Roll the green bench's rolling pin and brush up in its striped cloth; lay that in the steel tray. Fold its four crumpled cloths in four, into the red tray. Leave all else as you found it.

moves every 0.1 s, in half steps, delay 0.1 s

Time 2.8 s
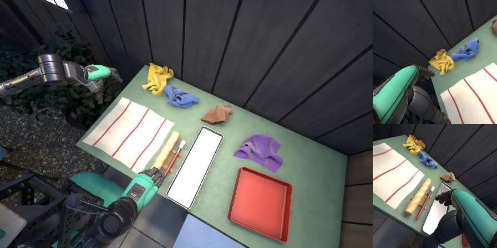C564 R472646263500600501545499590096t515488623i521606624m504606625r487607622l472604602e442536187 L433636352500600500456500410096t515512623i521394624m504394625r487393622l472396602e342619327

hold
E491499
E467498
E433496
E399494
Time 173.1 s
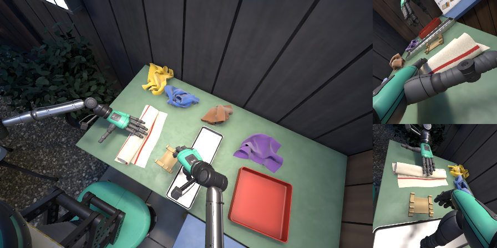C564 R505666285492600496453500588089t515495624i521598625m504598625r487599622l472599605e508596188 L438701336524597492409525534096t622497533i527357597m504346602r483355597l460375582e338638309

L520506491499500498500
L498500501500500500500
hold
hold
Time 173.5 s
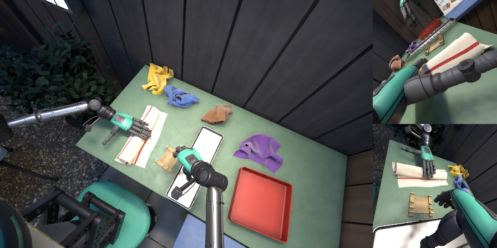C564 R505666285492600496453500588089t515495624i521598625m504598625r487599622l472599605e508596188 L441702334525597492410526535096t622497533i527357597m504346602r483355597l460375583e340639308

hold
hold
hold
L502502499
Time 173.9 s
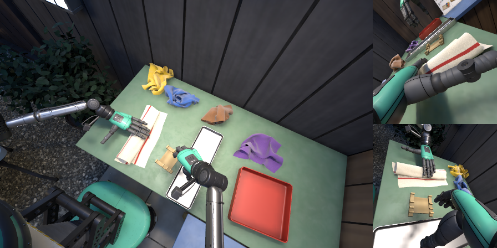C564 R505666285492600496453500588089t515495624i521598625m504598625r487599622l472599605e508596188 L440702335524597492410526535096t622497533i527357597m504346602r483355597l460376583e340638308

L506504498
L509506496499500498500
L514506495
L517506493499500498500
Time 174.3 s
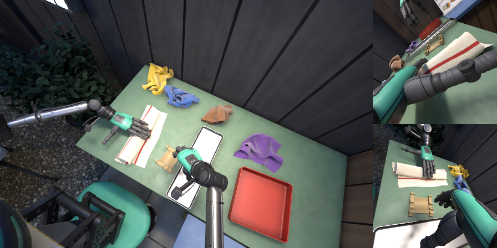C564 R505666285492600496453500588089t515495624i521598625m504598625r487599622l472599605e508596188 L441703334525596492410527535096t622497533i527357597m504346602r483355597l460376583e341639308

L520506494499500498500
L520506494496498498500
L522506493
L522506493498500497500
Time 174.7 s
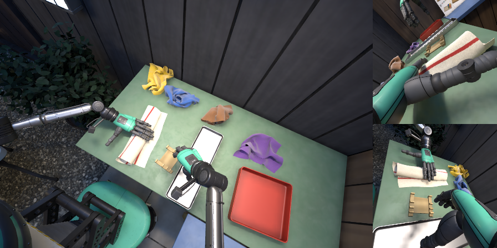C564 R505666285492600496453500588089t515495624i521598625m504598625r487599622l472599605e508596188 L445704333527596491410529534096t622497533i527357597m504346602r483355597l460376584e344639306

L522506493
L520506494499500498500
L522504493499500498500
L520504491498498497500
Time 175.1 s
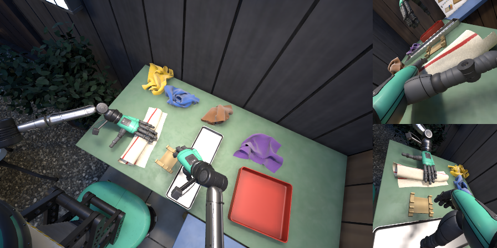C564 R505666285492600496453500588089t515495624i521598625m504598625r487599622l472599605e508596188 L449705331529595490411531534096t622497533i527357597m504346602r483355597l460376584e349640305

L520506491
L522506493498500497500
L522506493
L522506493499500498500
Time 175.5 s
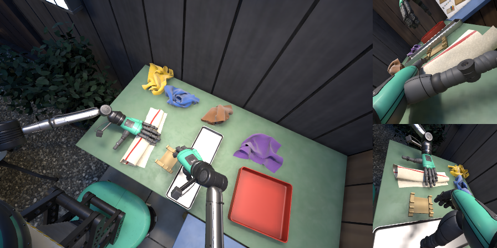C564 R505666285492600496453500588089t515495624i521598625m504598625r487599622l472599605e508596188 L454706329532594489412534534096t622497533i527357597m504346602r483355597l460376584e353640304

L522506493499500498500
L520506494498500497500
L520506494
L520506494496498498500
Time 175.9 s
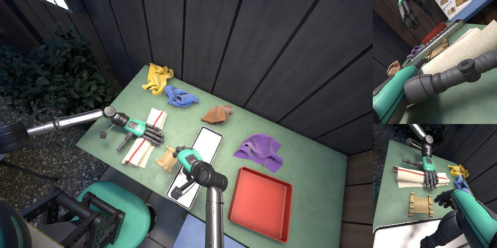C564 R505666285492600496453500588089t515495624i521598625m504598625r487599622l472599605e508596188 L459706328534593489413536534096t622497533i527357597m504346602r483355597l460376584e358640302

L522506493
L522506493499500498500
L522506493499500498500
L520506491496500498500
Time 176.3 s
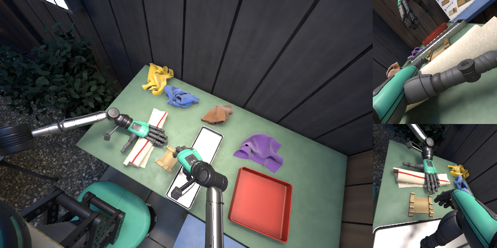C564 R505666285492600496453500588089t515495624i521598625m504598625r487599622l472599605e508596188 L464707326536593488414538533096t622497533i527357597m504346602r483355597l460377584e363640300

L519508492
L522508493499500498500
L520508494499500498500
L520508494499500498500
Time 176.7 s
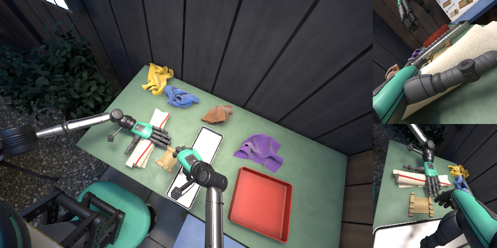C564 R505666285492600496453500588089t515495624i521598625m504598625r487599622l472599605e508596188 L468707324537592487414540533096t622497533i527357597m504346602r483355597l460377585e368638299

L520508494499500498500
L520508494
L520506494497498499500
L517506493
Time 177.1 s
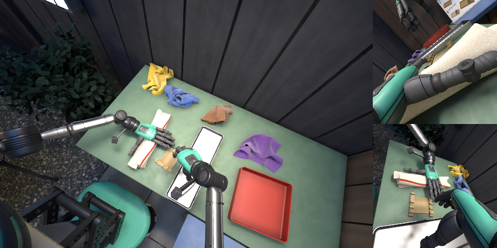C564 R505666285492600496453500588089t515495624i521598625m504598625r487599622l472599605e508596188 L473707323538591487415541533096t622497533i527357597m504346602r483355597l460377585e375635297

L515504494499500498500
L511504495
L505502494497500499500
hold
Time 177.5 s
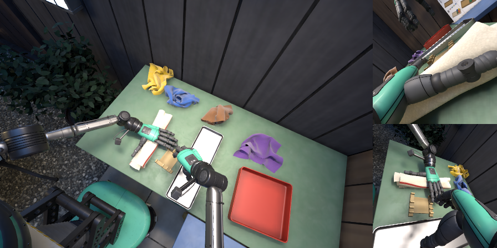C564 R505666285492600496453500588089t515495624i521598625m504598625r487599622l472599605e508596188 L476707322539591487415541533096t622497533i527357597m504346602r483355597l460377585e382630295

hold
Le515486497
hold
hold
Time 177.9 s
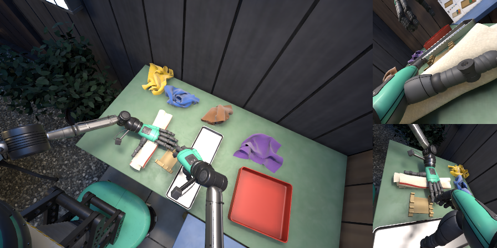C564 R505666285492600496453500588089t515495624i521598625m504598625r487599622l472599605e508596188 L476707321539591486415541532096t622497533i527357597m504346602r483355597l460377585e384628295

hold
hold
L499496503t495458520e476520504
L498490501499500503500t472424534
